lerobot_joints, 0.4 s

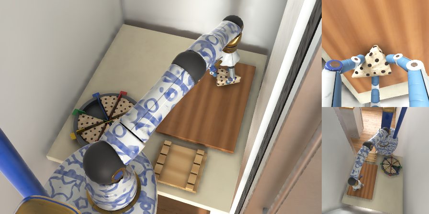R joints 26 71 21 44 -22 68 -49, 666 -201 47, 0 0 -100, 78 62 -1, 52, tips 0 -34 146, 30 17 146, -29 17 146. Torso joints 574. Base. Camera -296 -298 1167, 54 21 -82, 32 -95 -3
{"j1.pos": 25.8, "j2.pos": 71.1, "j3.pos": 20.9, "j4.pos": 44.3, "j5.pos": -21.8, "j6.pos": 67.6, "j7.pos": -48.7, "grip.pos": 36, "thumb_x.pos": 0.0, "thumb_y.pos": -33.5, "thumb_z.pos": 146.1, "index_x.pos": 29.8, "index_y.pos": 17.0, "index_z.pos": 146.1, "middle_x.pos": -29.2, "middle_y.pos": 16.7, "middle_z.pos": 146.0, "t1.pos": 574.5, "forward.pos": 0.0, "left.pos": 0.0, "turn_left.pos": 0.0}

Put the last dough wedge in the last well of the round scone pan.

{"j1.pos": 26.2, "j2.pos": 63.3, "j3.pos": 21.1, "j4.pos": 53.2, "j5.pos": -20.8, "j6.pos": 66.7, "j7.pos": -45.5, "grip.pos": 25, "thumb_x.pos": 0.0, "thumb_y.pos": -28.7, "thumb_z.pos": 145.0, "index_x.pos": 23.9, "index_y.pos": 13.8, "index_z.pos": 144.6, "middle_x.pos": -23.4, "middle_y.pos": 13.6, "middle_z.pos": 144.4, "t1.pos": 574.5, "forward.pos": 0.0, "left.pos": 0.1, "turn_left.pos": 0.0}
